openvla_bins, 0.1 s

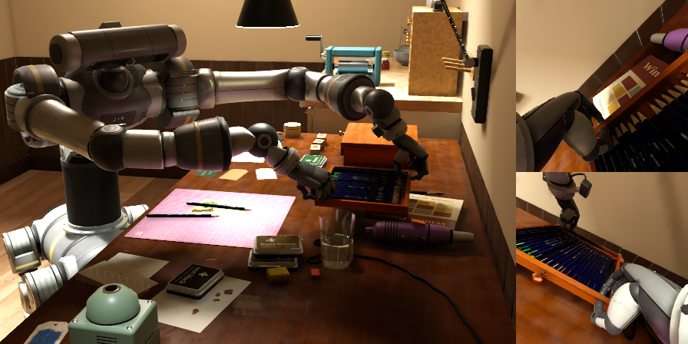R 141 64 1371, 23 81 54, 94 -5 -33, 2, tips 14 26 91, 16 44 92, 6 37 53, -9 36 47, -18 36 43. L 372 20 1495, -5 94 33, -97 -13 22, 1, tips 15 -28 90, 16 -46 92, 5 -37 53, -9 -35 47, -18 -36 42. Camera 545, -1 -95 -30

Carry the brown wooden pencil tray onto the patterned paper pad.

135 127 130 128 128 128 0 128 128 128 128 128 128 128 128 128 128 128 128 128 128 128 135 127 130 128 128 128 0 128 128 128 128 128 128 128 128 128 128 128 128 128 128 128
